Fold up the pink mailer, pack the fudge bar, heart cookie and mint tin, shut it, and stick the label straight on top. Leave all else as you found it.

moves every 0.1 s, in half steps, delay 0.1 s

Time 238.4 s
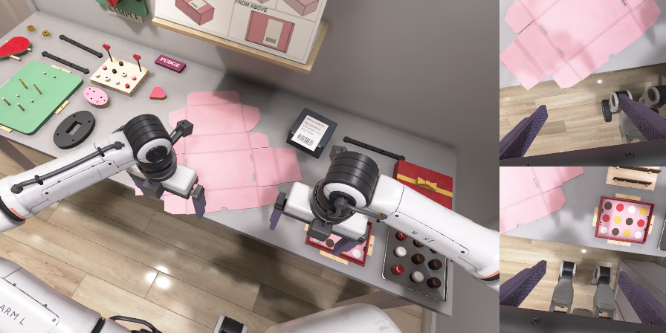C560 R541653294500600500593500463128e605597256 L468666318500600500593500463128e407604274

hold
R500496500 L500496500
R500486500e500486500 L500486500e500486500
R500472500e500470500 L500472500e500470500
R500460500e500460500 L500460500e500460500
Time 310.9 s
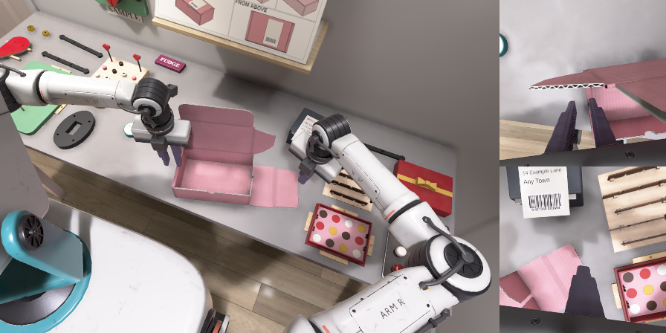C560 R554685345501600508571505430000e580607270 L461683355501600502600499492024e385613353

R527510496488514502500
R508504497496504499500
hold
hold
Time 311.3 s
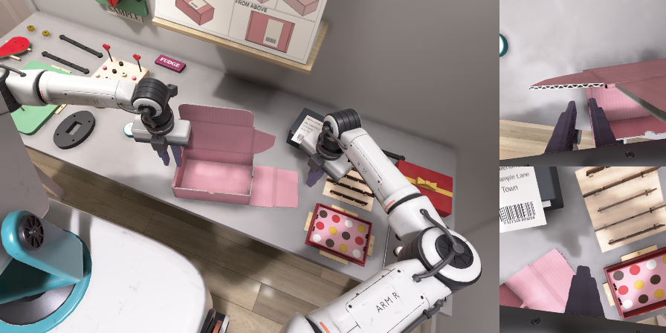C560 R558687344500600500565499424000e579608273 L461683355501600502600499492024e385613353

R502502502500500500500
hold
R498520500
R494554497
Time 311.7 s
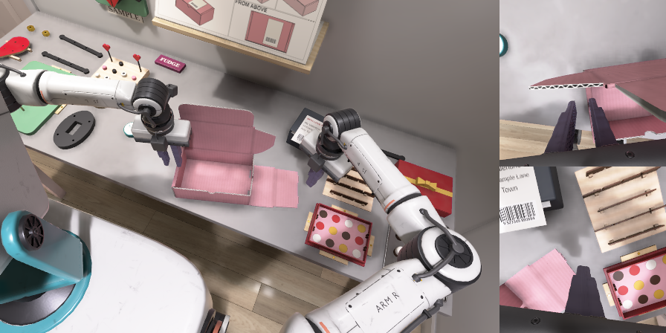C560 R559687344501600500565499424000e579608273 L461683355501600502600499492024e385613353

R493572495
R492560497
R490536501e495508505
R484516502
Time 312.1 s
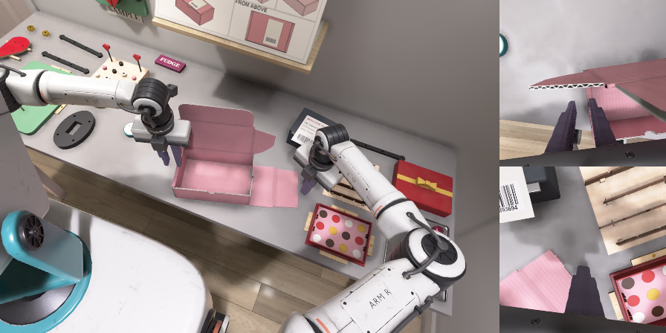C560 R557700343501600499565499424000e577613274 L461683355501600502600499492024e385613353

R483502504501500508500
R486498502501500520500
R488492502502500533500
R486488502503500537500
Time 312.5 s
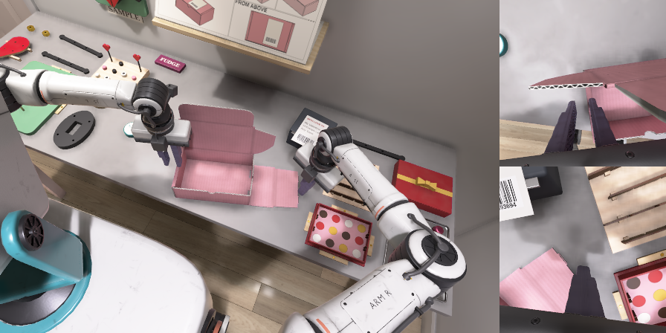C560 R555700343492600500564505423000e578613273 L461683355501600502600499492023e385613353

R481482504505496537500
R477478507508488533500
R467474508509478525500
R454470510510470513500
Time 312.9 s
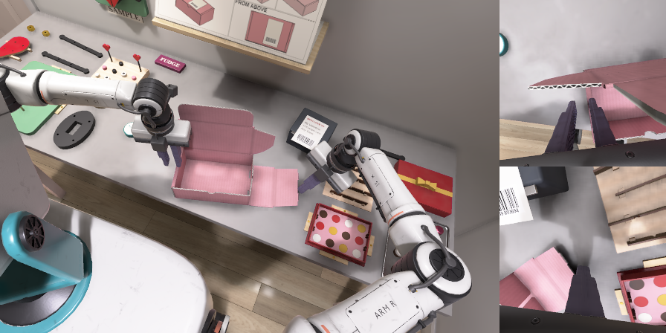C560 R554696343469595502565523427000e579615269 L460683355500600502600500492023e385613353

R444470511514466504500
R434472511514464504500
R442470510512466502500
R448458511512466500500
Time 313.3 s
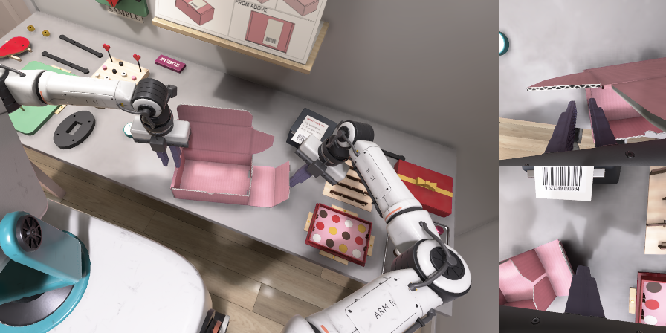C560 R543689345465594503579531448000e579614270 L460683354500600501600500492023e385613353

R448454511512466500500
R442456512512466502500
R436462512514466502540
R432472511514468504500
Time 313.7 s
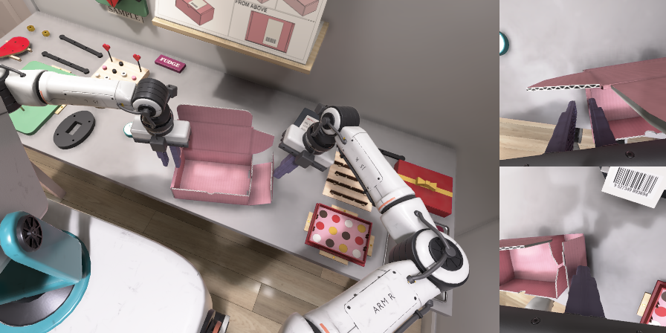C560 R531680347465594502590534472000e578612273 L460683354500600501600500492023e385613353

R434486509511474510540
R438502508510482517540e493512509
R447520505507490521540
R455532504503496523532
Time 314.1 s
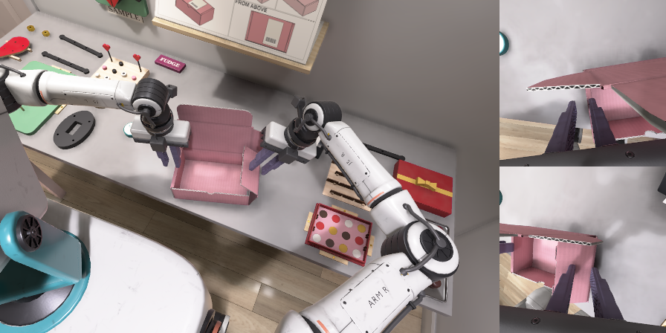C560 R518677349457590504590544491038e576612277 L460683354500600501600500492023e385613353

R465536503501500508508
R477530503498500486500
R490526501496500469496
R498524502497500463500
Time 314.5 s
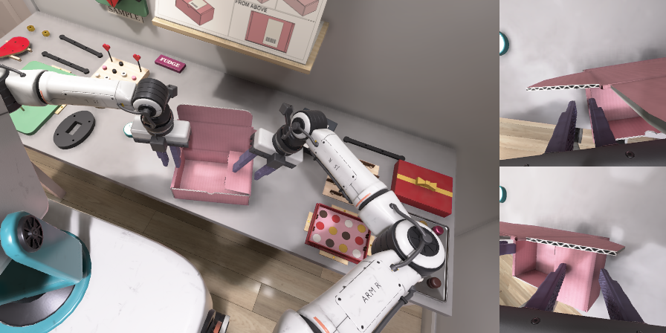C560 R511684349457590503590543492059e573616279 L460683354500600501600500492023e385613353

R504524503497500463500
R506526501495500463500
R506532501497500465493
R508540501497500465500
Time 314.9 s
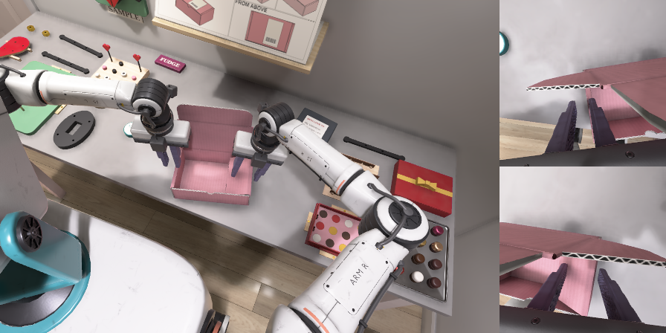C560 R511689349483599501598517491055e568613287 L460683354500600501600500492023e385613353

R512540502498500473483
R518536500498500484500
R522530499499500490483
R518518498499500490500
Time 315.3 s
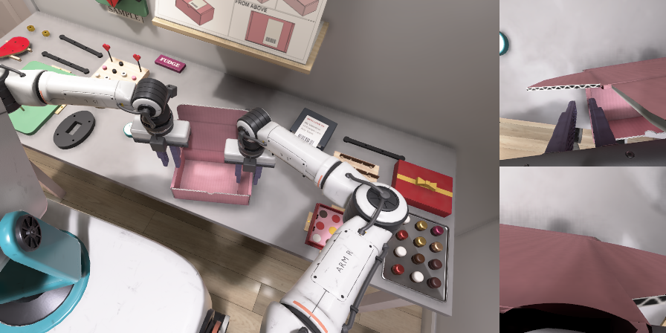C560 R514696349500600500600500491029e562613293 L460683354500600501600500492023e385613353

R521512497498500488490
R523512497497502490490 L501520496498500502500
R519512496497502492490
R514510498497502494490
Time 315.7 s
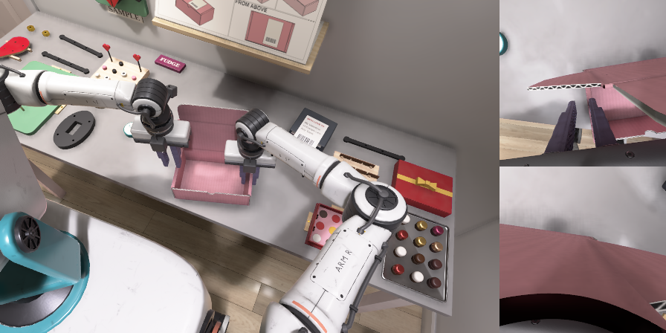C560 R515696349503600500600497492018e561613294 L460683354501600501600499492023e385613353

R510508497497500494492
R506508499499500496494
R504508499499500496495
R504508499499500496495
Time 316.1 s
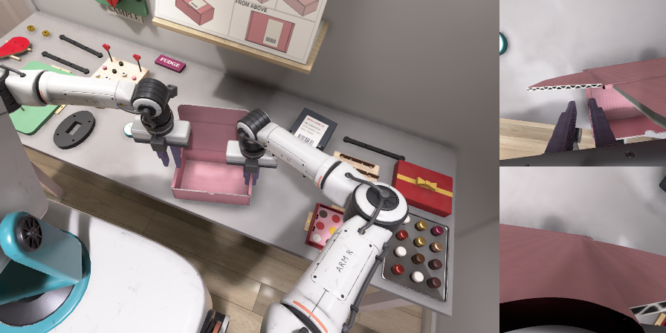C560 R516696348503600500600497492010e562613293 L460683354500600501600500492023e385613353

R504508499499500494495
R504512499
R504520499
R504530499
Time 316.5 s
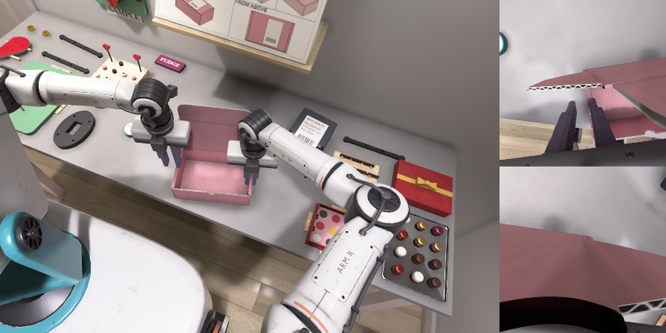C560 R516696348502600500600498492009e562613293 L460683354500600501600500492023e385613353

R502538498
R502536498
R502520498
R502512498497502492515
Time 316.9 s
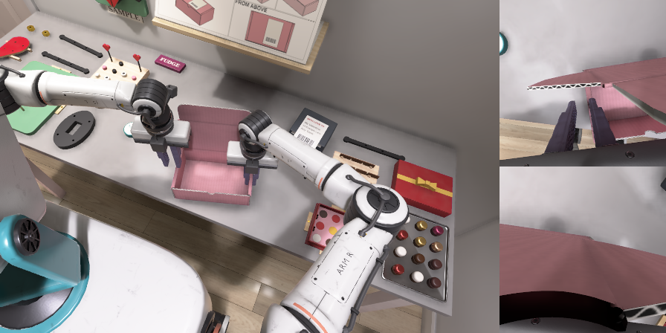C560 R516697349502600500600498492009e562613293 L460683354500600501600500492023e385613353

R502510498
hold
hold
hold
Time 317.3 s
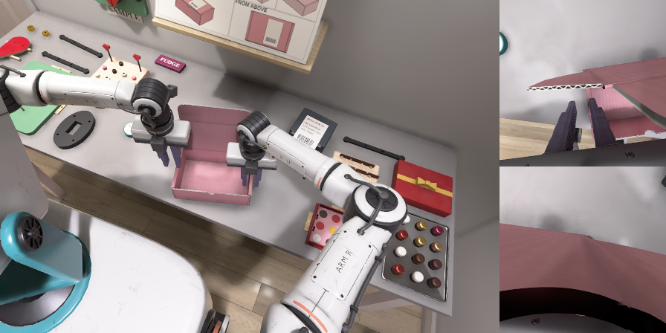C560 R516698348504600499600496491024e562613293 L460683354500600501600500492023e385614353

hold
R500476502500500502500
R500434502499500506500
R500414502501500506500
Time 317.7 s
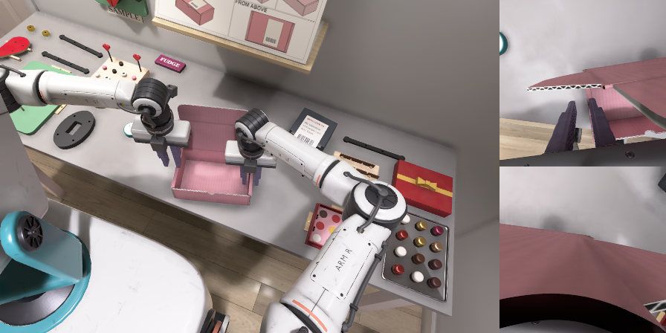C560 R516694348504600499600496491024e561612294 L460683354500600501600500492023e385613353

R502428500501500506500
R508456499
R514480500
R516498500
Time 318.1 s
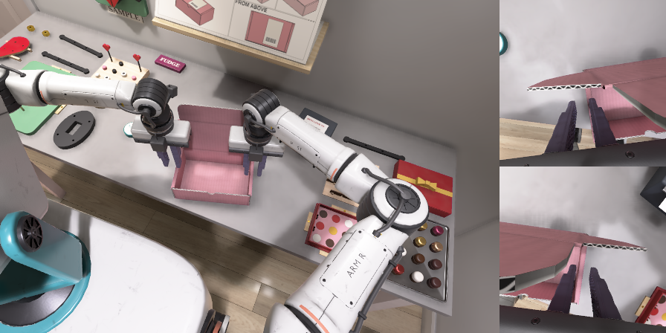C560 R517680348501600500600499491024e565606292 L460683354500600501600500492023e385613353

R514510500
R510520501
R506528501e500504500
R502534502
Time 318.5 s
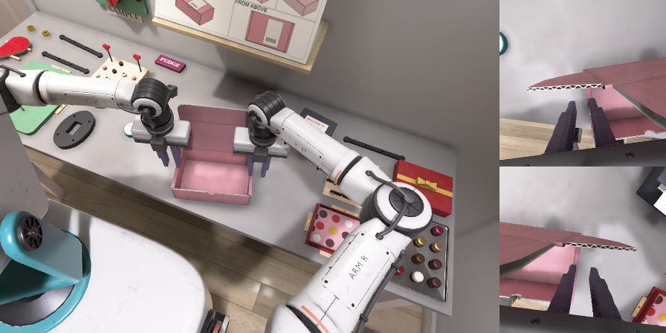C560 R519682348501600500600499491024e566606290 L460683354500600501600500492023e385613353

R502544502
R504550501498500500500
R504550501
hold
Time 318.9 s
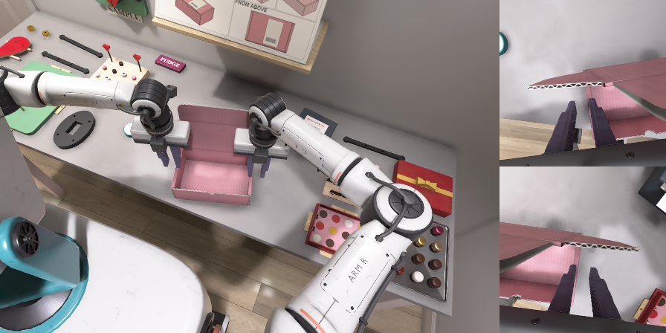C560 R519683348499600501600501491024e566606290 L460683354501600502600499492023e385614353

hold
R504514501 L501490496
R504480501498500498486 L499464496498500502540
R504458501500502498500 L498450500500500500540
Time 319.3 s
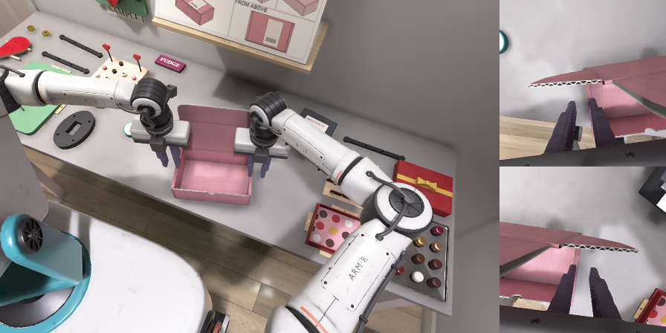C560 R519683348499600499600501491024e566606290 L460681354500600500600500492024e385613353

R501450494502506500500 L485458494500498502540
R506466487501514504500 L458480496504490503540
R513480482499522510500 L433496501506484503520
R515488478498530514500 L413502517510478503500
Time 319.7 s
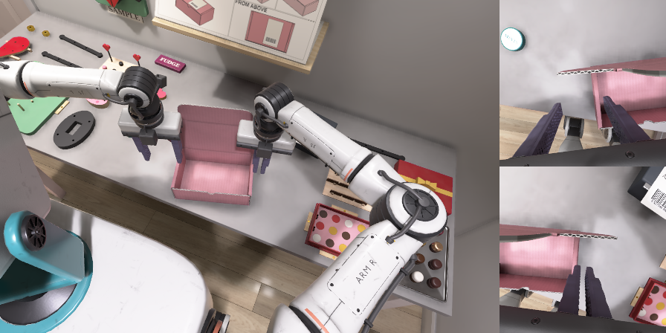C560 R521674346497600500599503484009e568602288 L454674353499600502600501497076e381609353

R517492478498534516500 L404504536512474504500e415488472
R519496480498534516500 L413502561512474504500e425488472
R521496483496534516500 L429498581510476501500e449488477
R522496485496534516500 L443498593510476501500
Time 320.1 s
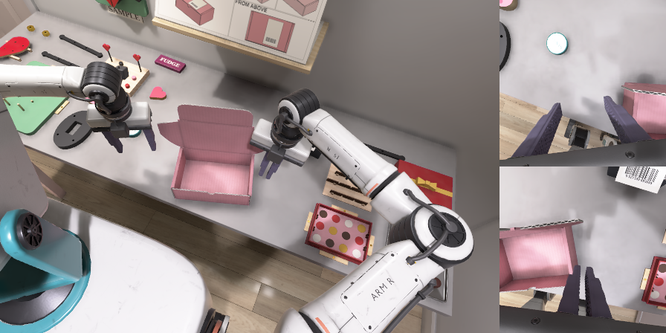C560 R524672342486599501591513460009e575602280 L435674363496599510599502515076e364607348

R524494489494534515500 L452496601512476502500
R523494493494534515500 L454494601514476502500
R523496495492532515500 L455494595512476502500
R525496495492532517500 L470496559508484501500
